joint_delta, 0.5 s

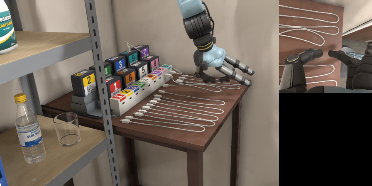R joints 8 73 -16 119 57 -13 115, 419 -301 57, -17 -42 -89, -98 11 14, 15, tips 0 -20 158, 30 125 157, 0 18 160, -30 125 157. Torso joints 821. Base. Camera 191 822 484, 43 -82 -37, -90 -43 -9

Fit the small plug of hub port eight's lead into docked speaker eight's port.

R439586387418629669530501t500500500i500500500m500500500r500500500 B500500500
